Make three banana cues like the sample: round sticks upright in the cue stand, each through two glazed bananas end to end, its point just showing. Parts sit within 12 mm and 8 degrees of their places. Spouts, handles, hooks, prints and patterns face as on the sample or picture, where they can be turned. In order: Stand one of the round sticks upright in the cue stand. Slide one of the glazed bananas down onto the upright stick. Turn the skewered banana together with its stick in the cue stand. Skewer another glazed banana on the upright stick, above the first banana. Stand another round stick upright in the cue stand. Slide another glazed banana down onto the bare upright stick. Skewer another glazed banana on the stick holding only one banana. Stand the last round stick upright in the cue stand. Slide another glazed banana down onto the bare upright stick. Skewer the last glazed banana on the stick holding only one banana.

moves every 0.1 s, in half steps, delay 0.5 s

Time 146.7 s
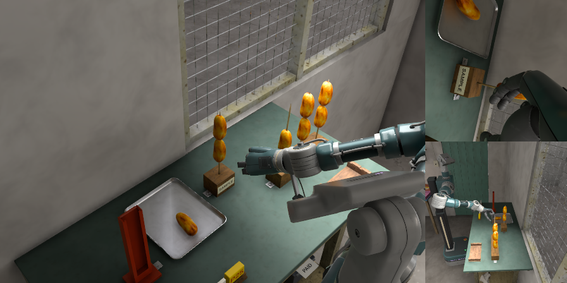C542 R533727479502568573401509495040t515519624i524575625m506575625r490540566l478539560e628655429

R398538455476476496500
R399540462475476493500
R408544466474474491500
R424548475474474491500
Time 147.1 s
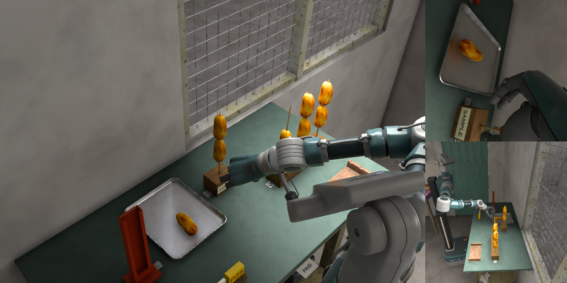C542 R518731469490580559404507474040t515519624i524575625m506575625r490540566l478539560e623667434

R445546481475478491500
R462540487479482494500
R480530490485486496500
R489520495490490497500
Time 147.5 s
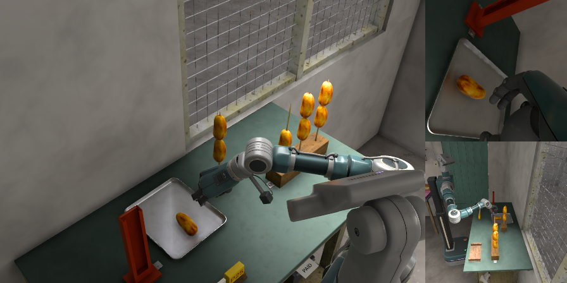C542 R498739461485590541410505457040t515519624i524575625m506575625r490540566l478539560e605700438

R497510495
hold
hold
hold
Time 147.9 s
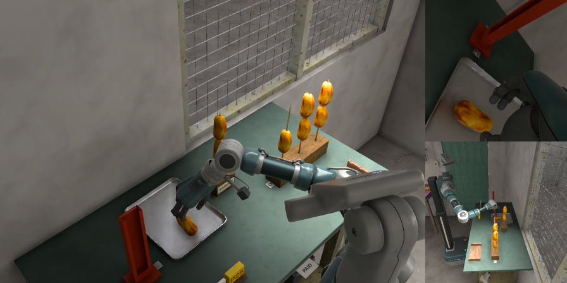C542 R485749456486596522419501442040t515519624i524575625m506575625r490540566l478539560e587711438

hold
hold
R501504498500498500500
R500514500
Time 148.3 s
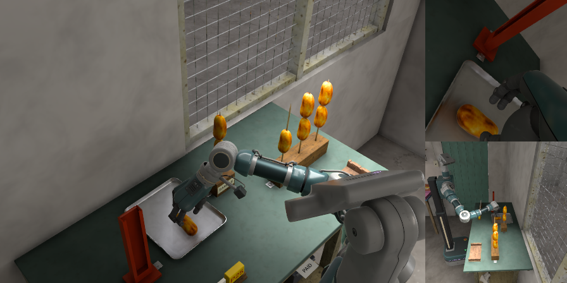C542 R484752455486597517421500438040t515519624i524575625m506575625r490540566l478539560e584712438

R501526498501496498500
R501532498501496498500
R501534496500496500500
R501532498t500503500i500497500m500497500
R501524498t500505500i500495500m500495500
R501514498i500495500m500495500
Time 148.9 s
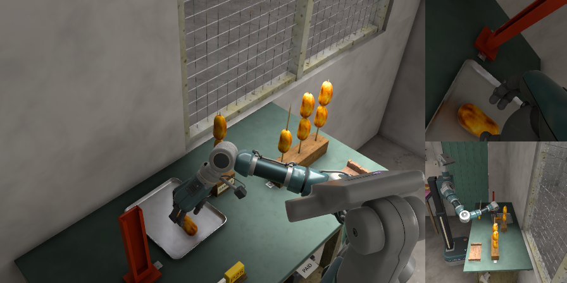C542 R484753456486597517422500438040t515519624i524575625m506575625r490540566l478539560e584713438

R501506496t500504500i500495500m500495500
Rt500499500i500500499m500498500
Rt500504499i500498499
R501502498t501509498i500497499m500498498r500500498l501500498
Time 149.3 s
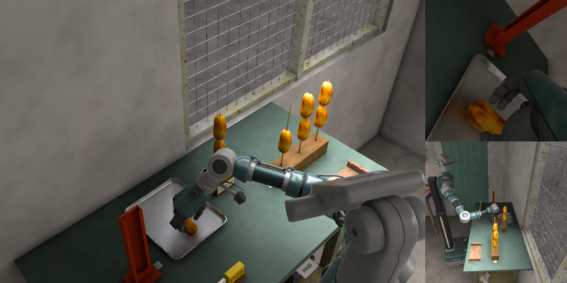C542 R484760456486598517423500436039t515520624i524574625m506574625r490540566l478539560e583715436

Rt501512497i499495499m500496498r500500497
Rt501511498l501500497
Rt501510498i499494499m500495499r500500497
Rr500500497l501500497
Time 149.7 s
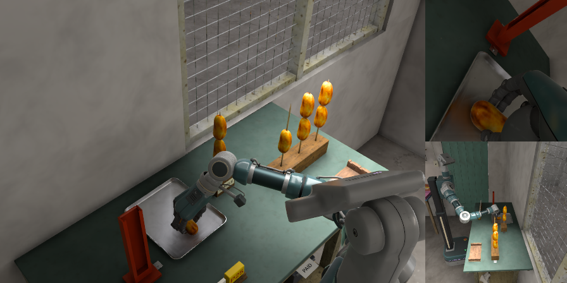C542 R484762456486598517423500436032t515522624i524570625m506569626r490540566l478539560e583716436

hold
R501492498r499500497l500500498
R501482498l500500498
R501468498502502501500r500501497l500500498
R501458496505502504500
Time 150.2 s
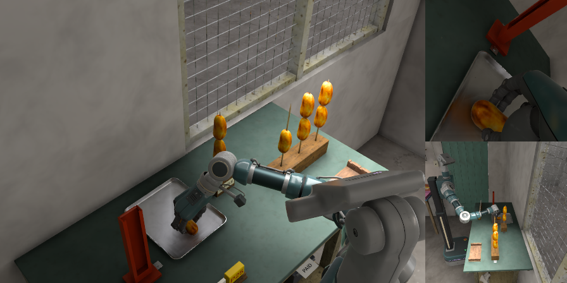C542 R484762456486598517423500436029t515525624i523570625m506569625r491540562l479539557e583716436

R502454499510504509500i500495499r500501498l500501499e525480509
R504456499515506514500
R509466505522510518500
R510476509525514521500r499501499l500501499
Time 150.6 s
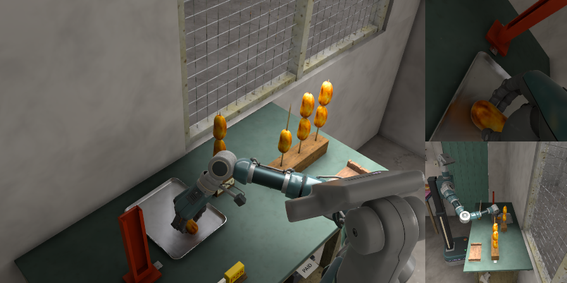C542 R484761456486598517423500436029t515525624i523570625m506569625r490540559l479539554e583715436

R513484512529514523500
R514484516530514525500
R517484519531514523500
R521484522529516523500
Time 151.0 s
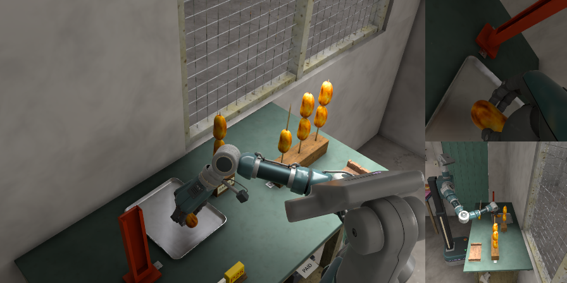C542 R484752457481595523422500438029t515525624i524570625m506569625r490541557l479540552e587712438

R524482525530518521500
R528482526530518519500
R532476527531520517500
R534474528531520515500
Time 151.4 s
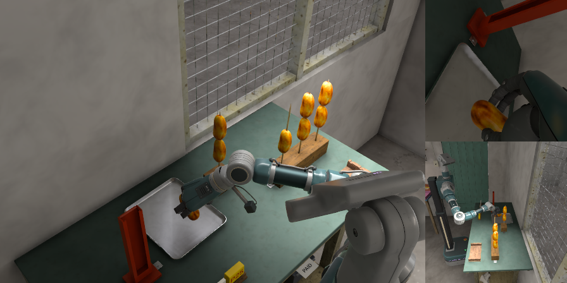C542 R486748460470585543416498446029t515525624i524570625m506569625r490542556l478541551e599709436

R538468529532524513500e529544454
R544464529533526509500e523554446
R548456528529528506500e519554447
R552450529528530504500e513546452
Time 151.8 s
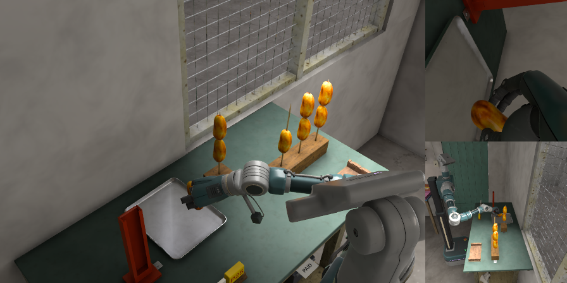C542 R491744467465569563410496456029t515525624i524570625m506569625r490542556l478541551e608708433

R554444529529532502500
R557438528527532499500
R559432527523534498500
R561426527522534496500
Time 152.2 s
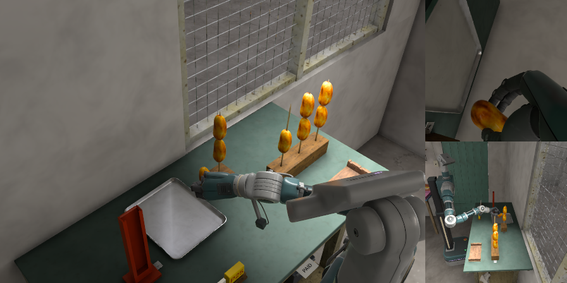C542 R499737474471550581405495469029t515525624i524570625m506569625r490542556l478541551e615716424

R563424528522536496500
R563420528521536493500
R564418530519536493500
R564416532517536492500
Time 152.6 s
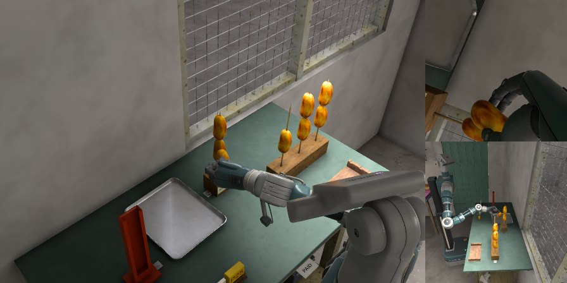C542 R511726480489533594401497489029t515525624i524570625m506569625r490542556l478541551e617724416

R565418537517536492500
R564420538517538490500
R561426542517538490500
R557432541515536492500
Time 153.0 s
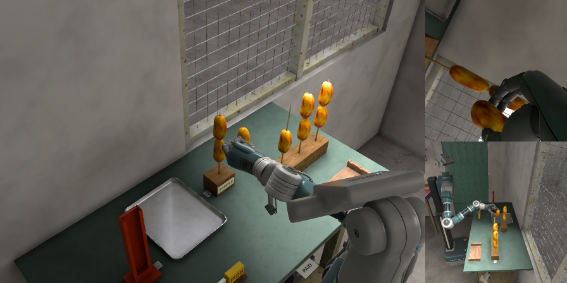C542 R524710487513519597401500514029t515525624i524570625m506569625r490542556l478541551e615726415

R555444542515536492500
R551454541515536492500
R540470536515532492500
R531482529512528493500
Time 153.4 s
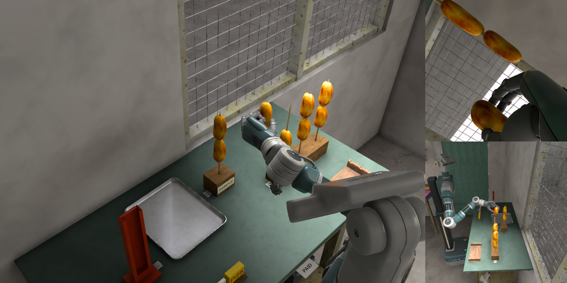C542 R539693494538507592408503538029t515525624i524570625m506569625r490542556l478541551e613722420

R520494518510520494500
R512498510507512496500
R506498502502506499500
hold
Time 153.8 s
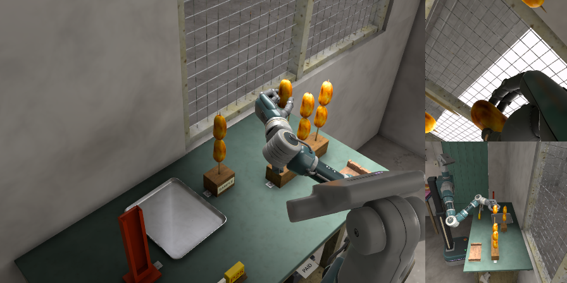C542 R551681503561495579421502561029t515525624i524570625m506569625r490542556l478541551e609717427

R499498496500500500500
hold
Rt502509498r500501500l500501500
R501502498
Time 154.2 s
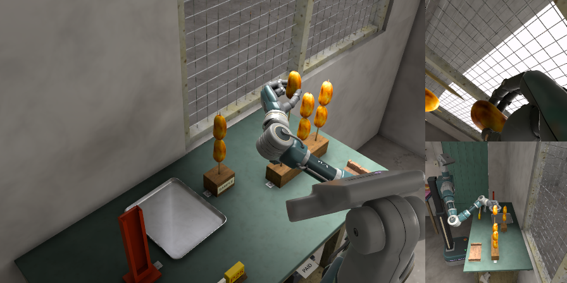C542 R556679508572487568431501572029t515525624i524570625m506569625r490542556l478541551e606717429

R499506498502500501500
R499512496
R497516495503500503500
R499520496
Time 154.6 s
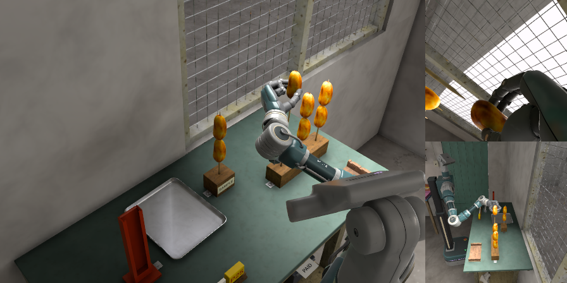C542 R557679508572487568432501573029t515525624i524570625m506569625r490542556l478541551e605717429

R499524496
R499530496
R500538494
R498548493501500498500
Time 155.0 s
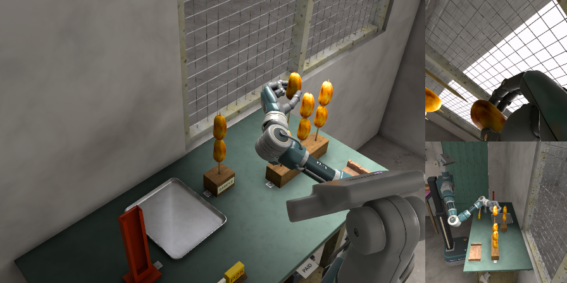C542 R556680508572487568432500573029t516524624i524570625m506568625r490543556l478542551e606718428

R498556493
R496562493502500499500e508518479
R498564493e507516481
R498562493
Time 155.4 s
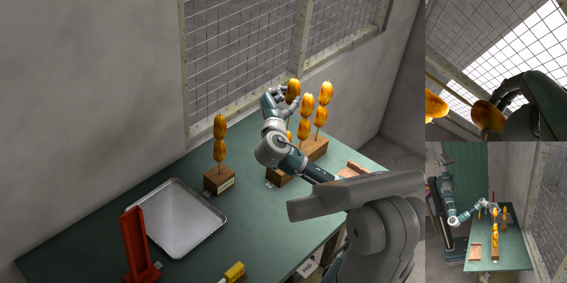C542 R556685508573487568432498573029t516524624i524570625m506568625r490543556l478542551e606720426

R498556493
R498544493
R497530495501500498500t501507499i499496500m500497499
R499516496t500502500i500499500m500499500
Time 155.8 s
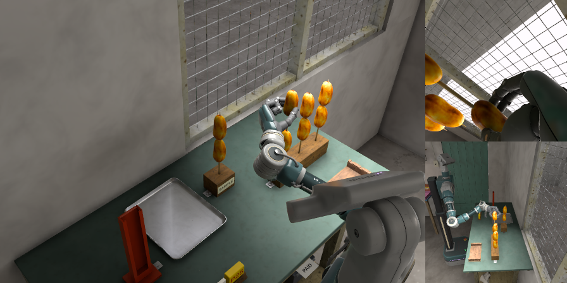C542 R556695507572485567432498573029t515524624i524570625m506568625r490543556l478542551e607724422

R501508496t500499500i500501500m500501500
Rt500499500
Rt500498500i500502500m500502500
Rt500498500i500503500m500503500
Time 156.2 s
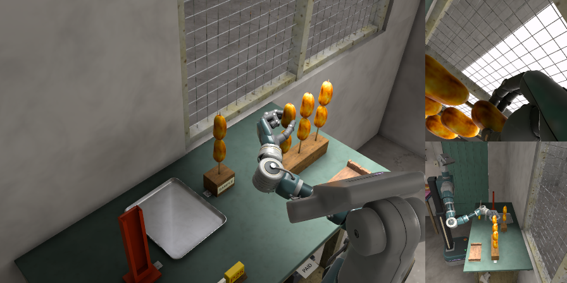C542 R555706506572485567432498573029t515525624i524570625m506568625r490543556l478542551e608727419

Rt500495500i500506500m500507500r500499501l500499501
Rt500495500m500507500r500499504l500500503
Rt500495500l500499504
R499498498t500498500m500501500r500499507l501498506
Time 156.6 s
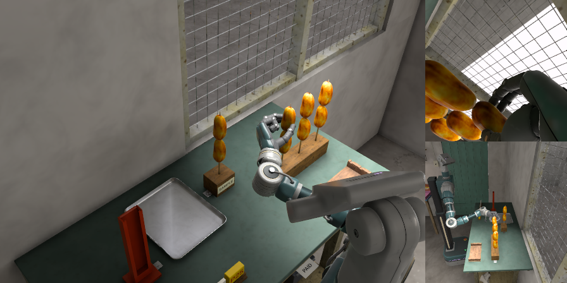C542 R555708506572484567432498573032t515523624i524571625m506569625r490543556l478542551e608728418

R496498493t500494500i500506500m500506500l501498503
R489500487t500493500i500507500m500507500r500499504l501500502
R481498478502500499500r500500502l501500502
R475496470505498497500r500500502
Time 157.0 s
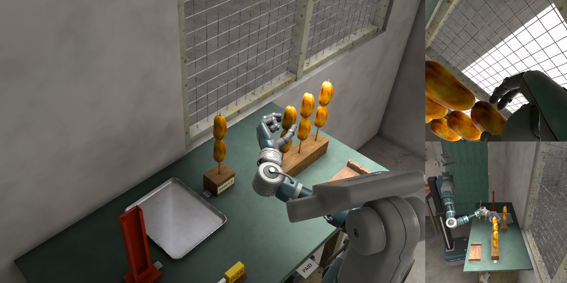C542 R555708506572484567432498573042t515519624i524576625m506576625r490542558l478541552e608728418

R469484460505498495500
R467472454506498493500l500499501
R466452449
R467438445e473500513
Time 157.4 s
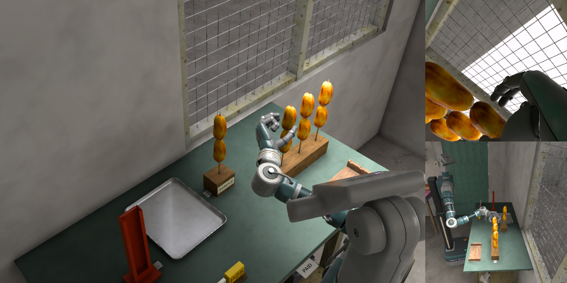C542 R554708505572484567432498573054t515513624i524582625m506582625r490541564l478540557e607728418

R472434451498502501500e468498518
R479438457495502505500
R486454469494502507500
R490468476496502505500
